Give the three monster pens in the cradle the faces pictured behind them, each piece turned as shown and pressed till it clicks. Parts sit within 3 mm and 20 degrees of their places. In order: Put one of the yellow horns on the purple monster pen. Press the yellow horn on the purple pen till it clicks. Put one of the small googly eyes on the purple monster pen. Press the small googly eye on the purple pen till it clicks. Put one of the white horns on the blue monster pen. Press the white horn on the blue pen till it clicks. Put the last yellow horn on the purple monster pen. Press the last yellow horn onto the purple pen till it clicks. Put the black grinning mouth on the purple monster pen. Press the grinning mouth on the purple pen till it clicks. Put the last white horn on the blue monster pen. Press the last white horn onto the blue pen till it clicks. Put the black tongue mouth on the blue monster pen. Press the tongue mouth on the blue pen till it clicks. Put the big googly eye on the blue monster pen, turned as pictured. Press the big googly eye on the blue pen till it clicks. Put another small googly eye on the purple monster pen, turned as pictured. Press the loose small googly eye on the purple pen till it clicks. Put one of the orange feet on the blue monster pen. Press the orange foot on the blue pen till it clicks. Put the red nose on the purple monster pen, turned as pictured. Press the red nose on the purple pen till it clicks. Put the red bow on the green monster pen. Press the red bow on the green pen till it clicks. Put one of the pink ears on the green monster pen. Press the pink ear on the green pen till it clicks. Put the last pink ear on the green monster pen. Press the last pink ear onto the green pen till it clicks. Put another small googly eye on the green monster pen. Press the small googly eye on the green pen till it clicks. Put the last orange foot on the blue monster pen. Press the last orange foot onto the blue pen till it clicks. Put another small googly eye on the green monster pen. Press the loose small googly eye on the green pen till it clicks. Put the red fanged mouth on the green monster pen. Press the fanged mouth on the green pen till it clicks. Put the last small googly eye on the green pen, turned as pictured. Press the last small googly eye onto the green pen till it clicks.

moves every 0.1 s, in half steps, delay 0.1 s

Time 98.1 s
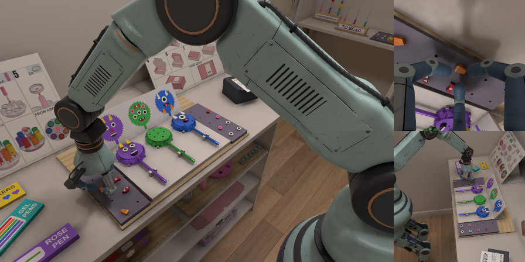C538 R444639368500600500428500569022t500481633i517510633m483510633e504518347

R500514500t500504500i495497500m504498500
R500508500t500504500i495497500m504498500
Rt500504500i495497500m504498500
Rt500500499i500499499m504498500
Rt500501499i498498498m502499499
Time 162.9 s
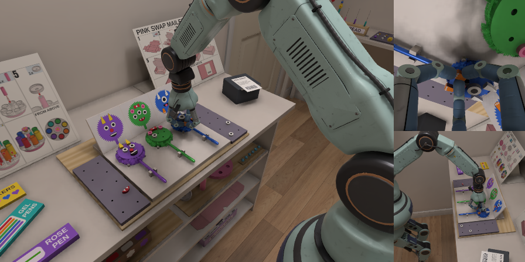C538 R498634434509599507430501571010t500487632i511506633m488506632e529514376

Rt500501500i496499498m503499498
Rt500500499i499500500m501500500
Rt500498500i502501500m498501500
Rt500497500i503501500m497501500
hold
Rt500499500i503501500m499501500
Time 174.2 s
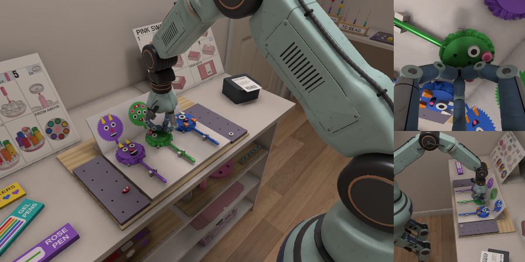C538 R480632425500600500428500569006t500489633i509505632m490506632e524516373

Rt500505500i496498500m504498500
Rt500504500i496498500m504498500
R499500502t500502498i497498498m503498498
Rt500507495i492495493m508495493
Rt500514489i483489484m517490484
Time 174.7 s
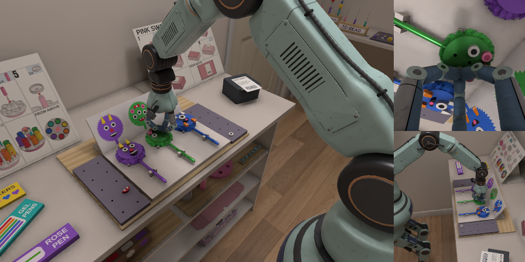C538 R480632425500600500428500569000t500493634i507504634m493504634e524516373

R500502500t500520483i476485474m524486474
R500506500t500519483i476485474m524486475
R500510500
R500514500
R500518500
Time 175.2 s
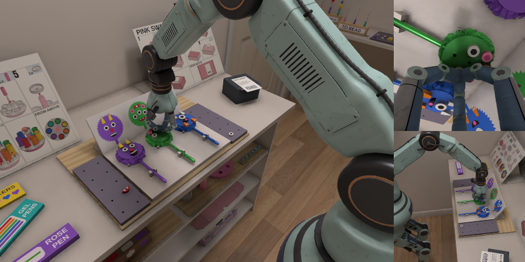C538 R480633425500600500428500569000t500495632i505504632m494503632e524516374

R500522500i477486475
R501526498
R501528498
R500526500
Rt500518485
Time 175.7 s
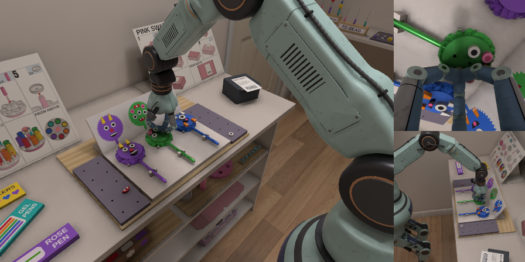C538 R480633425499600501428499569000t500495632i505504632m494503631e524517374

hold
R501522498i477486476m523487476
R499500497498504499500t500511490i485490484m516491484
R497478489498508499500t500495498i500500496m500500496
R486470458500518500500t500484502i513507500m488507500
R475476425501530498500t500484503i514508502m487508502
R469490411501534498500t500489502i512507503
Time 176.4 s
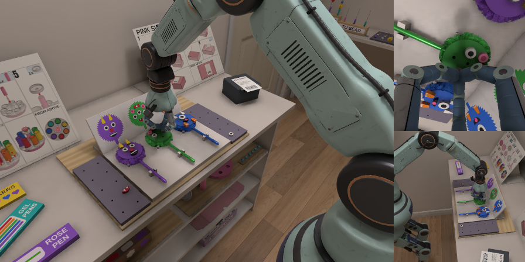C538 R478630421499600500433500574003t500489631i507504630m492504629e524513371

R466498408500536500500
R468500408500536500500t500499499
R468500406500536500500
R468500406498536499500
R468500408498536499500
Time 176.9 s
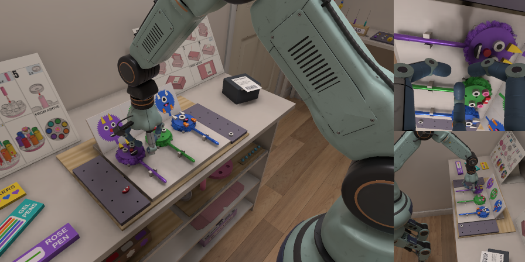C538 R470628396500600501461499592028t500478633i519511633m481511633e521507358

R468504408500536500500
R469512411500534500500
R473526425499532502500
R481538446499528502500
R491540470498520499500
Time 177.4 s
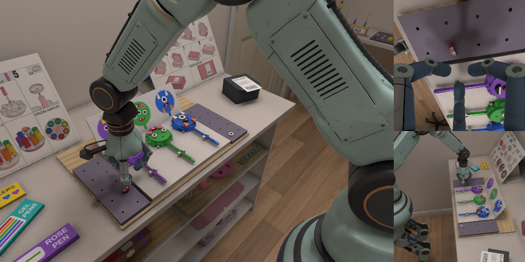C538 R461631372500600501492499600028t500478633i519511633m481511633e515505348

R495532488498512499500
R499518497
hold
hold
hold
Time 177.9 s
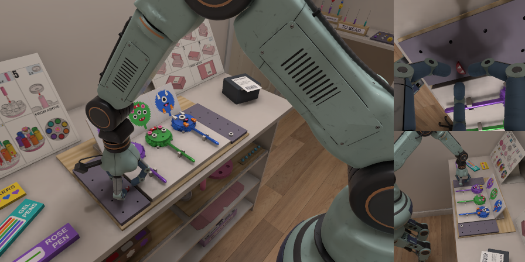C538 R460638368500600500503500600028t500478633i519511633m481511633e512509348

R502512501t500506500i495497500m505497500
R502524501
R502522501
R500514500t500504500i495497500m505497500
Rt500503500i495497500m505497500
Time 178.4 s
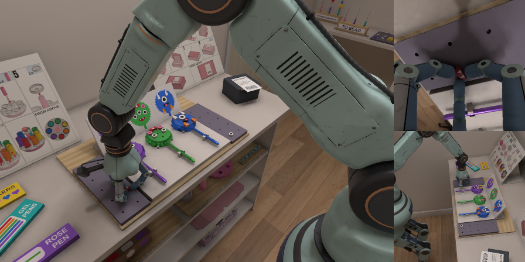C538 R460642368500600500503500600016t500484633i514508633m486508633e510511349

Rt500504500i495497500m505497500
Rt500504500i495497500m505497500
Rt500501499i498499498m502499498
Rt500502497i495497495m505498495
Rt500504496i492496493m507496493
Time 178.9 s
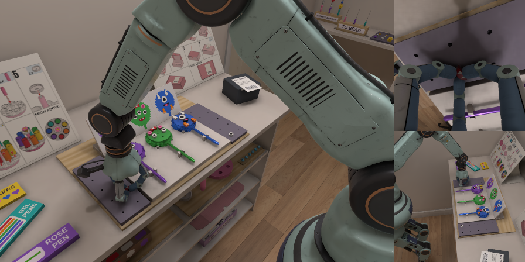C538 R460642368500600500503500600010t500486633i511506633m489506633e510512349

Rm508496494
hold
R500498500
R500488500m508497495
R500474500
R501456504500502500500
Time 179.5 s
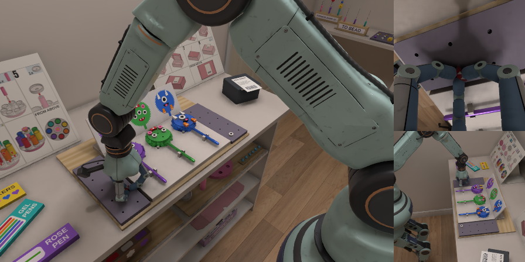C538 R460641368500600500503500600009t500487632i511506632m489505632e510511348

R505442512500504500500
R517444541500506500500
R529458570500510500500
R535478588500512500500
R536492593500510500500
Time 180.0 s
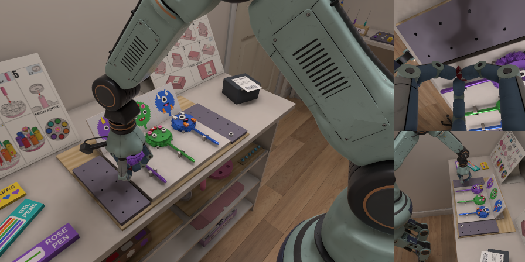C538 R464628376500600500508500600009t500487632i511506632m489505632e518504350

R537500595501510498500
R539500596501510498500
R539500596500510500500
R539502592502510501500
R534504580502510501500
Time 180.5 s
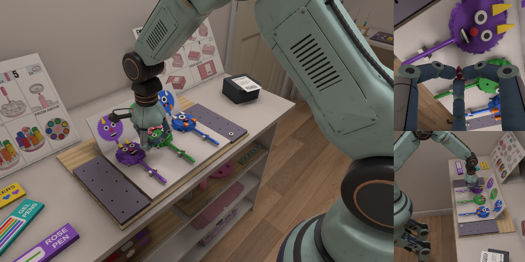C538 R475627405500600499518501598009t500487632i511506632m489505632e524507364

R526506565500508500500i493496496m508498496
R516512543501506498500
R509516524
R503512509502502501500
hold
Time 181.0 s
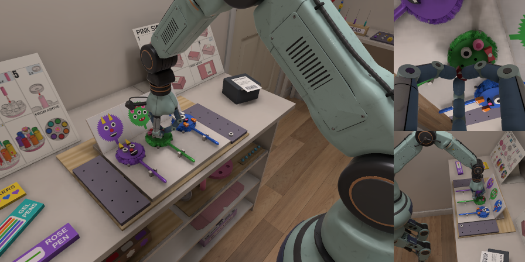C538 R480630417500600499524500597009t500487632i511506633m490505633e525511369

hold
R499506497
R499514497
R500516500
R502514501
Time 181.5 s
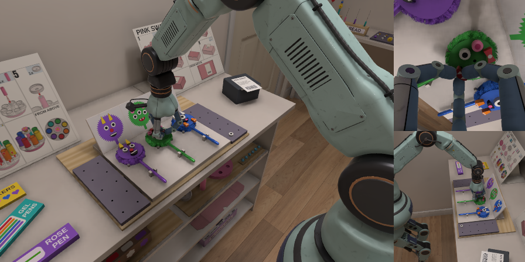C538 R480632417500600500524500597009t500487632i511506633m490505633e525512370

R502510501
R500508500
hold
R500502500
hold
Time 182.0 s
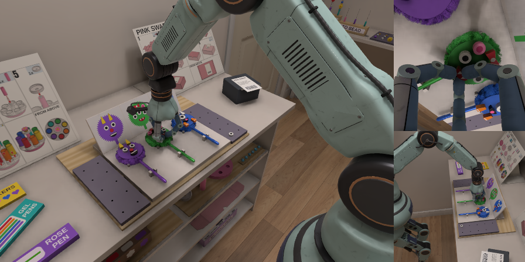C538 R480634418500600500524500597009t500487632i511506633m490505633e524513371

hold
Rt500502499i496498498m504499498
Rt500500501i499500500m501500500
Rt500498500i502501500m498501500
Rt500496500i503502500m497502500
hold
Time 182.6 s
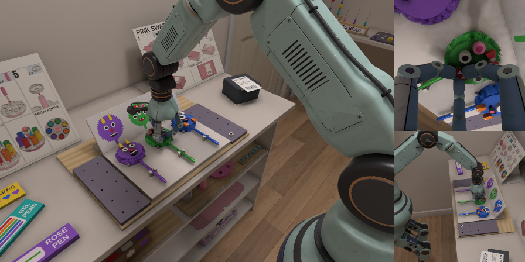C538 R481634418500600500524500597012t500485633i513507633m489506633e524513371

Rt500499500m498501500
Rm497502500
hold
R500496500m499501500
R500488500
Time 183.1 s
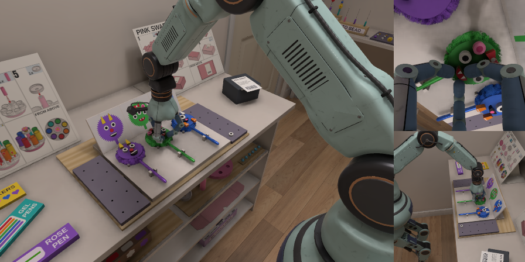C538 R481634418500600500524500597017t500484633i515508633m485508633e524513370

R500486500t500499500
R500492500
hold
hold
Rt500505500i495497500m505497500
hold
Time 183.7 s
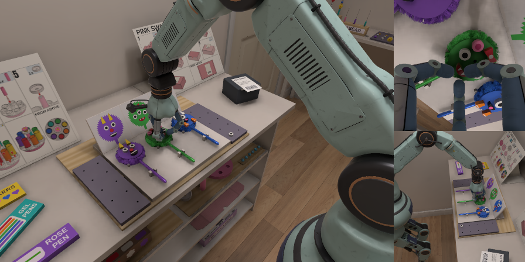C538 R481632418500600500524500597016t500484633i514508633m486508633e524512370

Rt500505500i495497499
Rt500504500i495497499m505497499
Rt500504500i495497500m505497500
Rt500504500m505498500
Rt500505500i496498500m504498500
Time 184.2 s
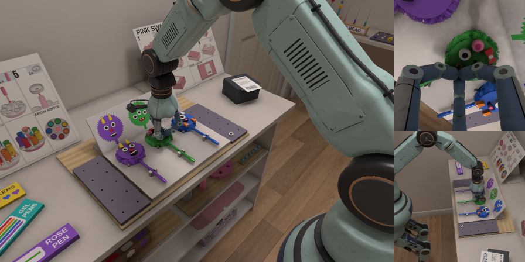C538 R481632418500600500524500597000t500491633i507504634m493504634e524512370

Rt500505500
Rt500502498i496498497m504498497
R499502502t500503497i494497496m506497496
R497502501
R497500501
hold
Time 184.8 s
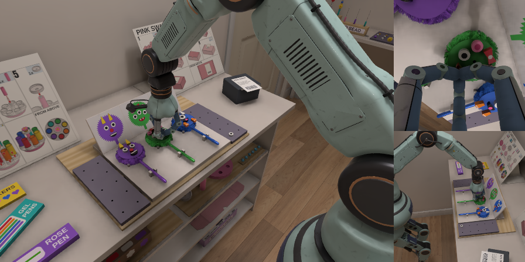C538 R480632418500600500524500597000t500492633i507503634m493504634e524512370

hold
R500504500
R500508500
R500514500
R500518500
R500522500
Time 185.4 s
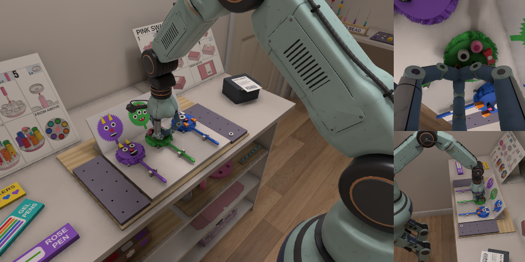C538 R480633418499600500524500597000t500492632i506503633m493503633e524513370

R500526500t500510494i486493490m514493490
R501526498t500516488i478489480m522488480
R499526497t500519485i474487474m526486474
Rt500518486i475486476m525486476
R501524498
hold
